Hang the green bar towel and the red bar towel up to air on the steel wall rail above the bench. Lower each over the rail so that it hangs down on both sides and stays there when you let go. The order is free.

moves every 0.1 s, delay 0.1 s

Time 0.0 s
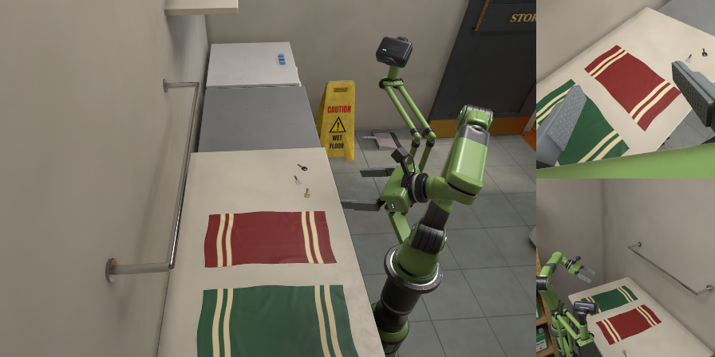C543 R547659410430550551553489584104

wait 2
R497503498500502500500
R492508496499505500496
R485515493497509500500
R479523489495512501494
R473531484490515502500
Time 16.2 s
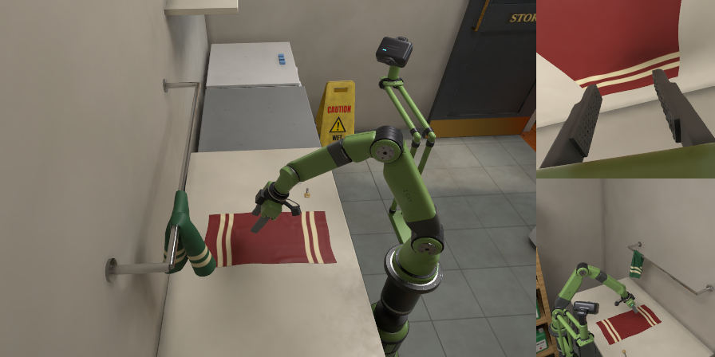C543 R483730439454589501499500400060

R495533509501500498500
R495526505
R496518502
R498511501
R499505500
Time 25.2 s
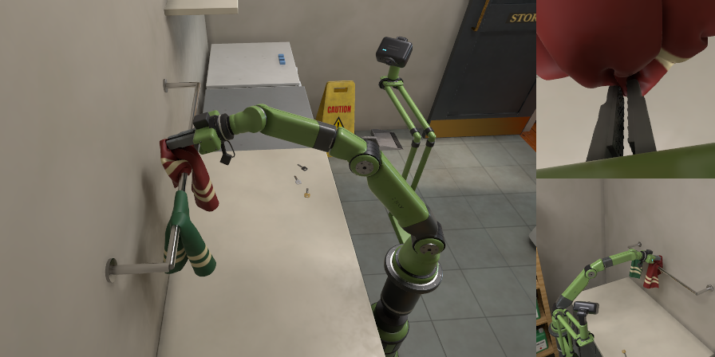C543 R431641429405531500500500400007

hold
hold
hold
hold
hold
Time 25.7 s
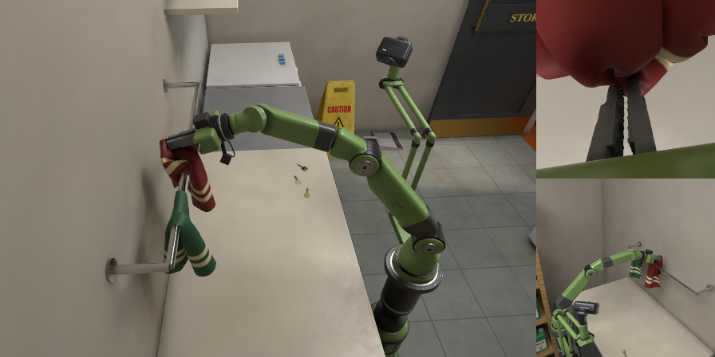C543 R431640429405531500500500400007

hold
hold
hold
hold
hold
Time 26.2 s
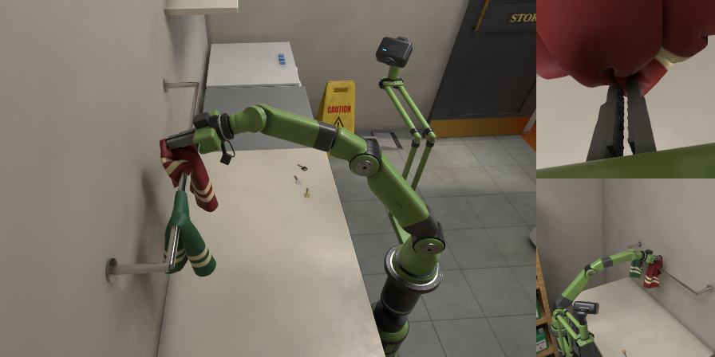C543 R431640429405531500500500400007

hold
hold
hold
hold
hold
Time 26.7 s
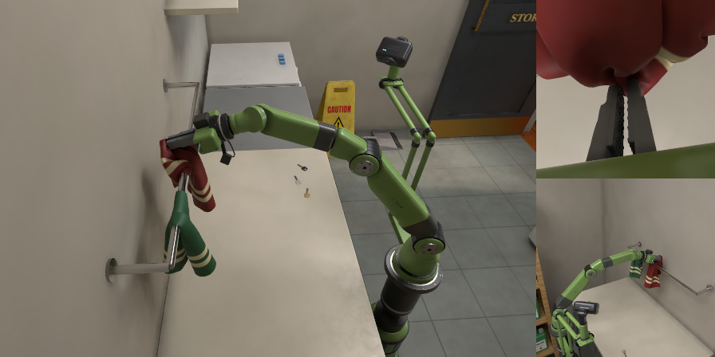C543 R431640429405531500500500400007

hold
hold
hold
hold
hold
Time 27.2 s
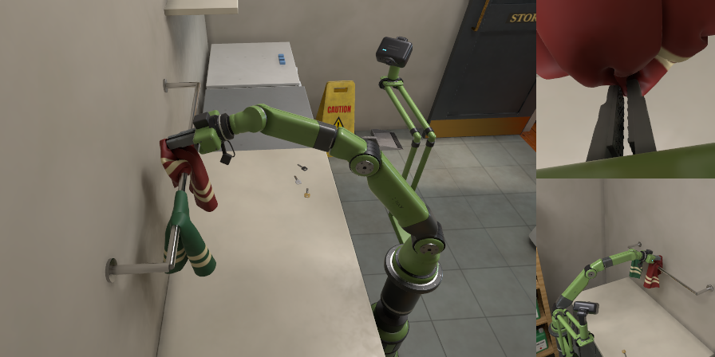C543 R431640429405531500500500400007

hold
hold
hold
hold
hold
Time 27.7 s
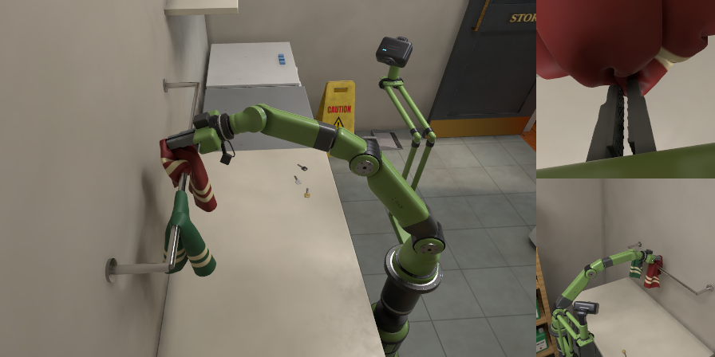C543 R431640429405531500500500400007

hold
hold
hold
hold
hold
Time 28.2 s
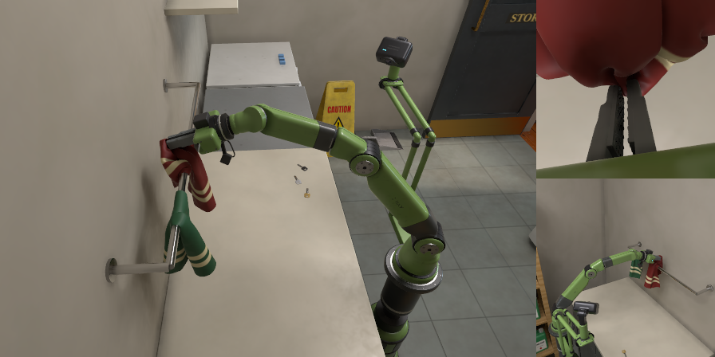C543 R431640429405531500500500400007

hold
hold
hold
hold
hold
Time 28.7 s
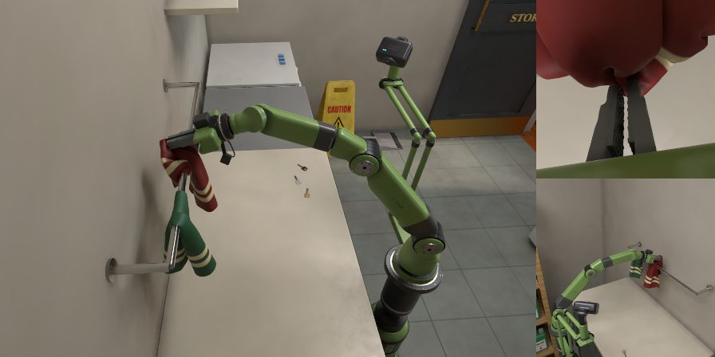C543 R431640429405531500500500400007

hold
hold
hold
hold
hold
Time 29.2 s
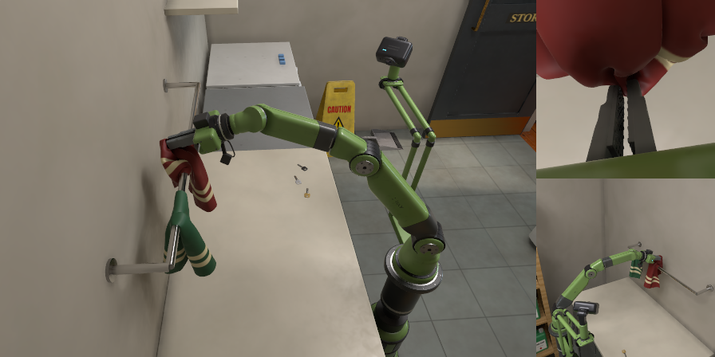C543 R431640429405531500500500400007

hold
hold
hold
hold
hold
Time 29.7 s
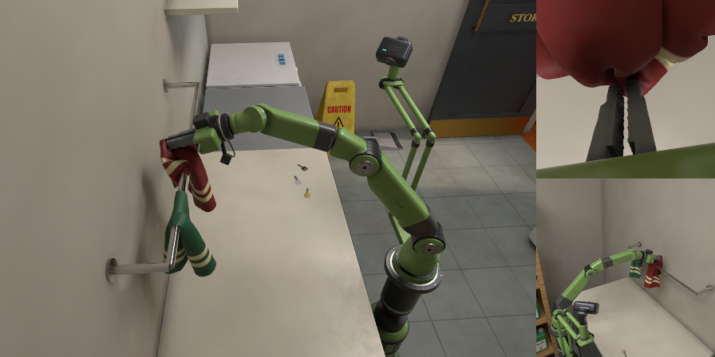C543 R431640429405531500500500400007

hold
hold
hold
hold
hold
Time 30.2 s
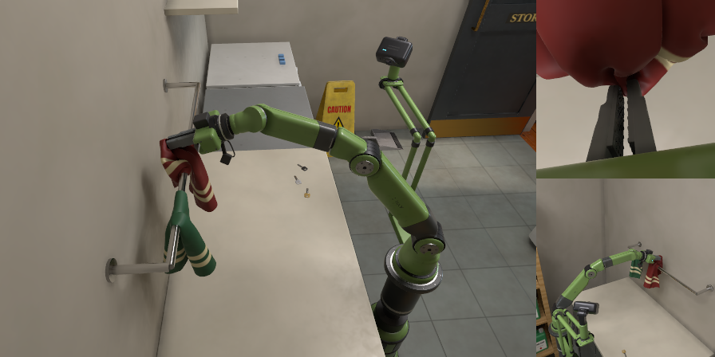C543 R431640429405531500500500400007

hold
hold
hold
hold
hold
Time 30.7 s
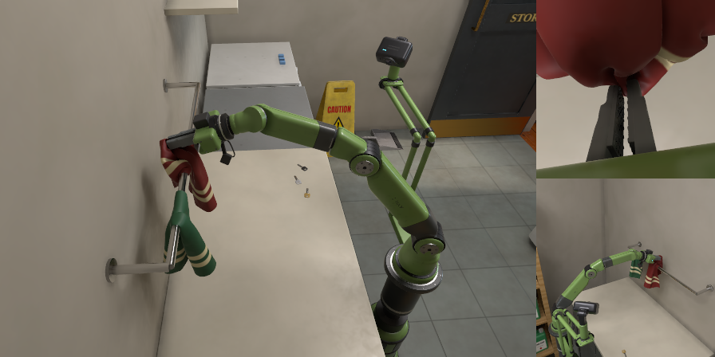C543 R431640429405531500500500400007

hold
hold
hold
hold
hold
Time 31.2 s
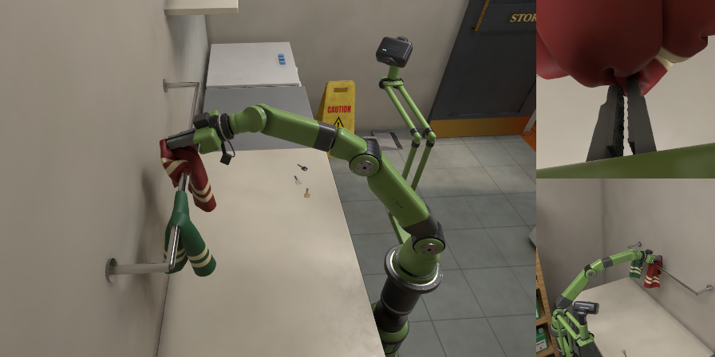C543 R431640429405531500500500400007

hold
hold
hold
hold
R499495500500500502500
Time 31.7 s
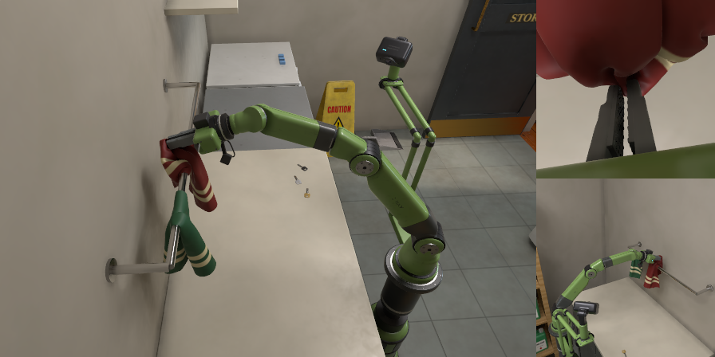C543 R431640429405531500500500400007

R499489500500500505500
R498479500500500509500
R497471500500500512500
R496462500500500516500
R495456500500500519500
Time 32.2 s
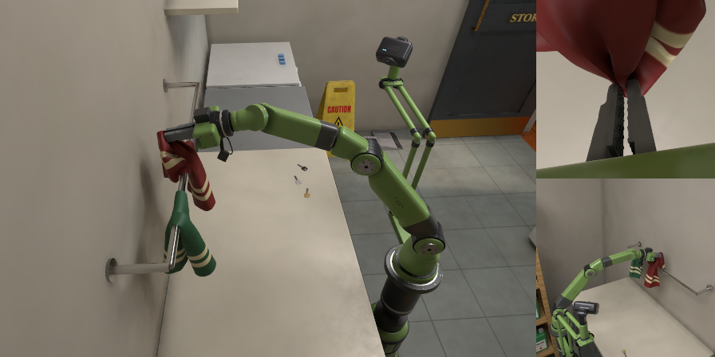C543 R430633429402520500500500400007

R496454500500500520500
R496455500500500519500
R497458500500500518500
R498465499500500515500
R499475500500500511500
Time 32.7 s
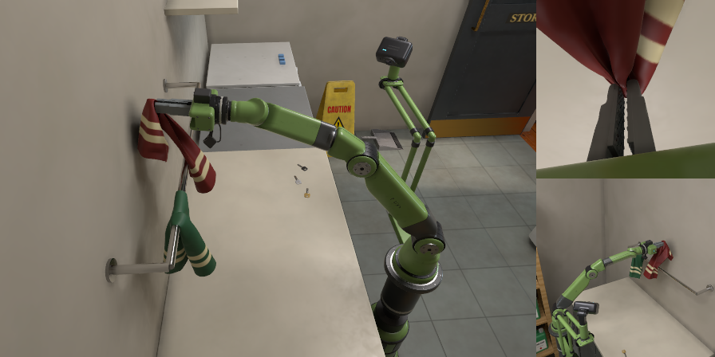C543 R428610429401488499501500400006

R499483500500500508500
R499492500
hold
hold
hold
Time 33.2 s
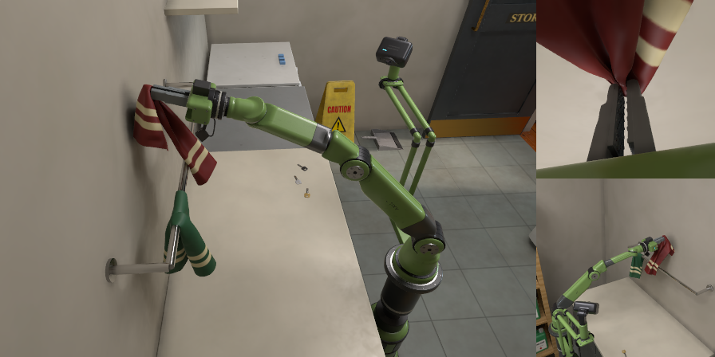C543 R428603429403476500500500400006

hold
hold
R500499500
R500500500
R500503500499500498500
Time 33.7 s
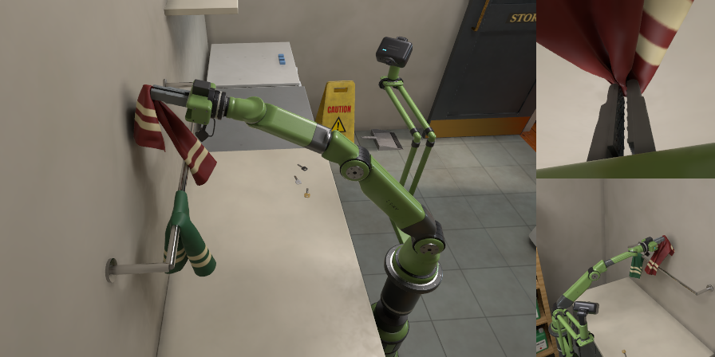C543 R428602429403476499500500400006

R500508500500500496500
R500515500500500492500
R500523500500500488500
R502531500500500485500
R503538501500500483500
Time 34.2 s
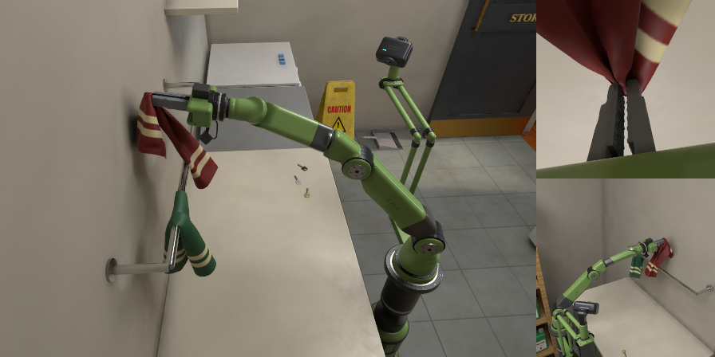C543 R427608429401487499501500400006

R504541501500500482500
R505540501500500483500
R505538500500500485500
R505535500500500486500
R504531500500500488500
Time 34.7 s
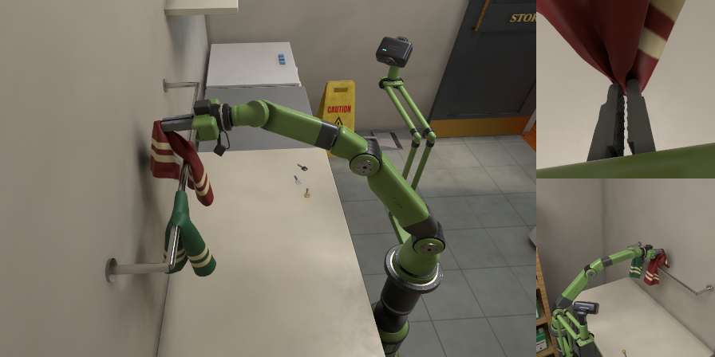C543 R430628429401516499501500400006

R502525500500500491500
R501518500500500494500
R501512499500500495500
R501506499
R500502500
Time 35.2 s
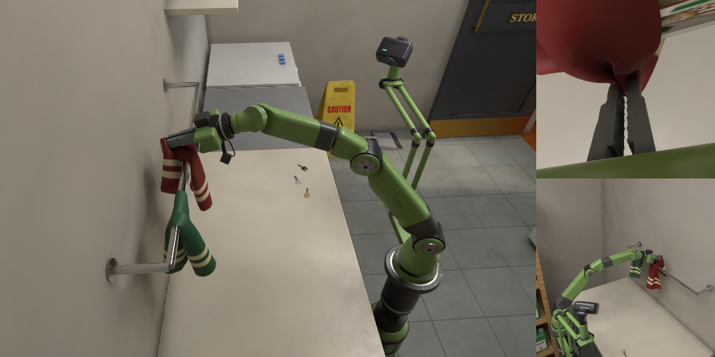C543 R431640429405530499501500400006

hold
hold
hold
hold
hold
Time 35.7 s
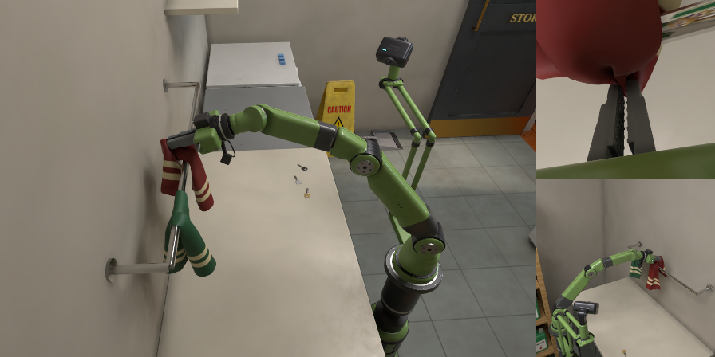C543 R431640429405531499501500400006

hold
hold
hold
hold
R500500500500500500540
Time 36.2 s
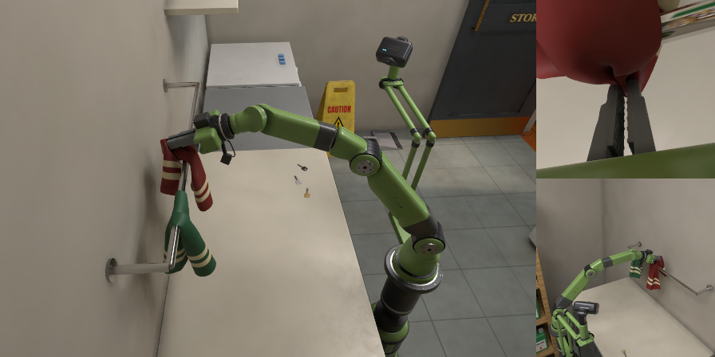C543 R431640429405531499501500400006

R500500500500500500540
R500500500500500500540
R500500500500500500540
R500500500500500500540
R500500500500500500531
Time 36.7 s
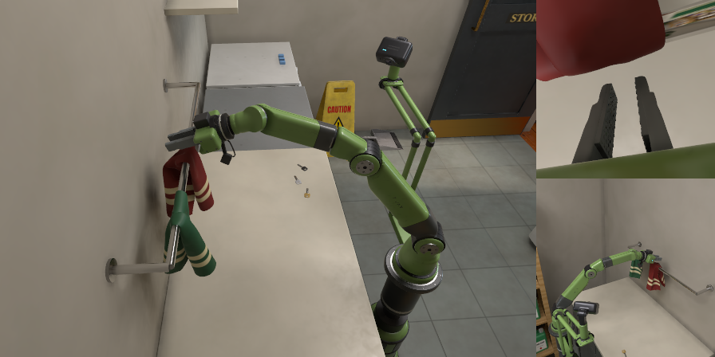C543 R431640429405531499501500400029

hold
hold
hold
hold
hold
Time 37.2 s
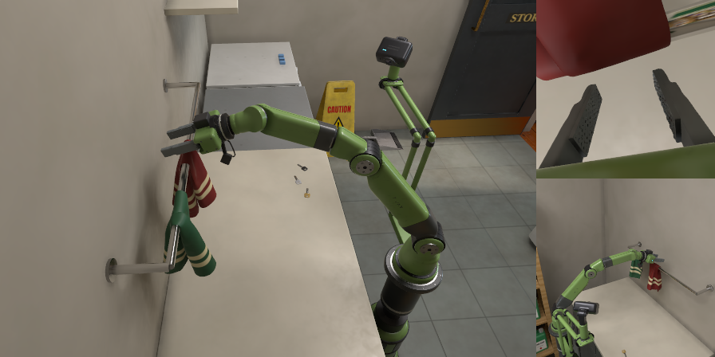C543 R431640429405531499501500400060

hold
R504498500
R509496500
R516493501500500499500
R522491502500500498500
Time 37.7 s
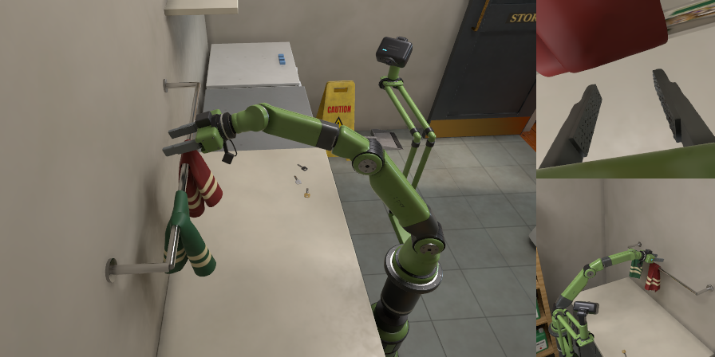C543 R432640429405531499501500400060

R531490502500500497500
R539491502500500495500
R545495503500500493500
R549499503500500491500
R550504503500500489500
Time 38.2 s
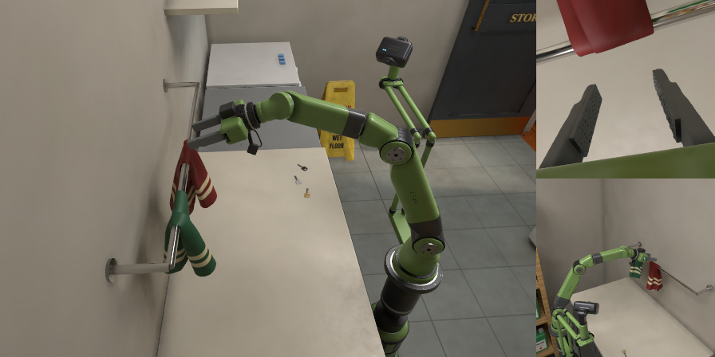C543 R450635430407537499501500400060

R550508504500500488500
R544510503500500489500
R535508503500500491500
R525506502500500494500
R517504501500500496500
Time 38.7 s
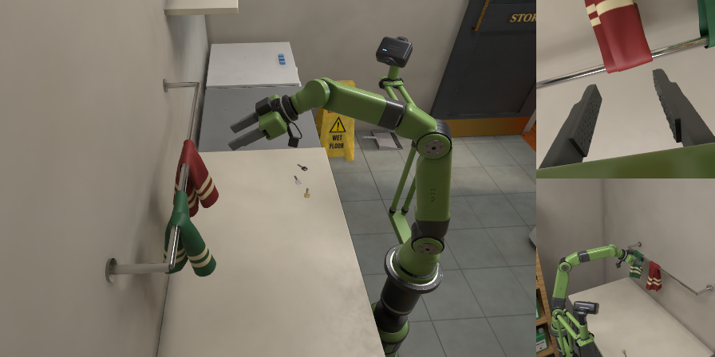C543 R473638431415553499501500400060

R508503500500500497500
hold
hold
R500500500
hold
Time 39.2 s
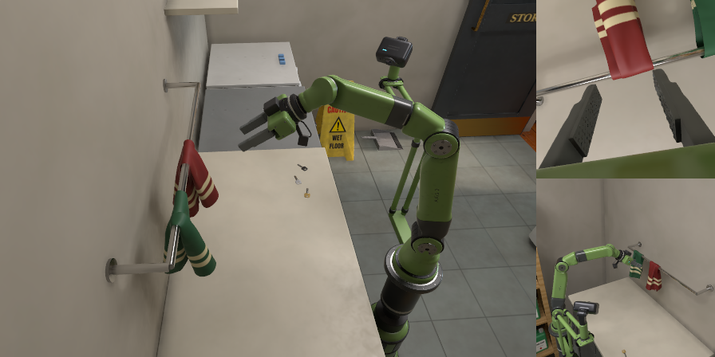C543 R477640432417556499501500400060

hold
hold
hold
hold
hold
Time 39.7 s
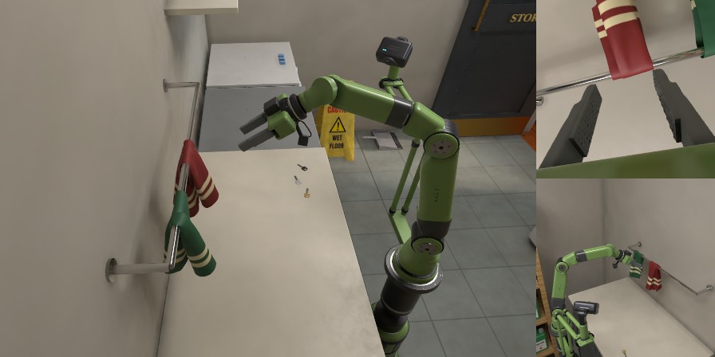C543 R477639432417556499501500400060

hold
hold
hold
hold
hold
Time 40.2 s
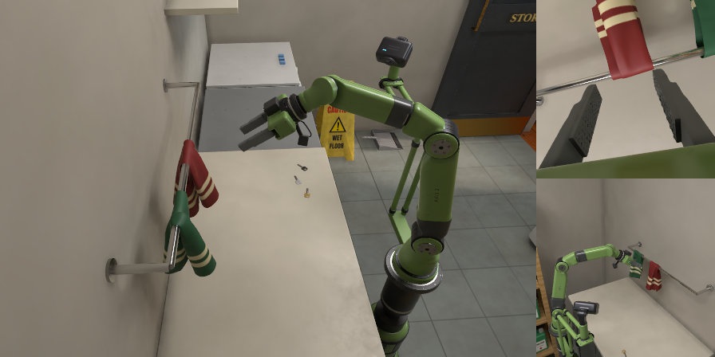C543 R477639432417556499501500400060

hold
hold
hold
hold
hold
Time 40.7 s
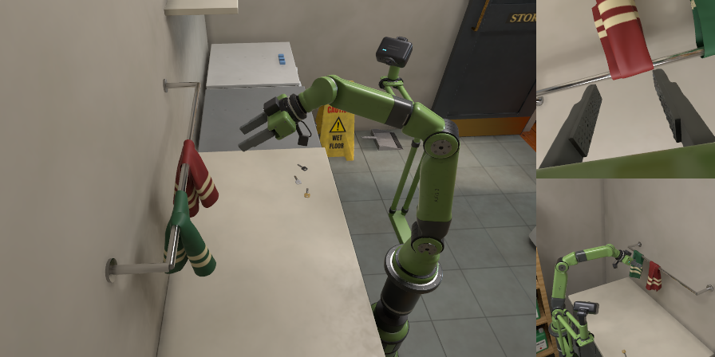C543 R477639432417556499501500400060

hold
hold
hold
hold
hold
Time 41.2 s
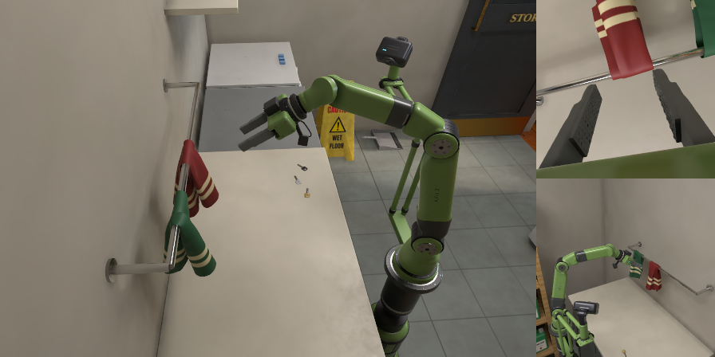C543 R477639432417556499501500400060

done
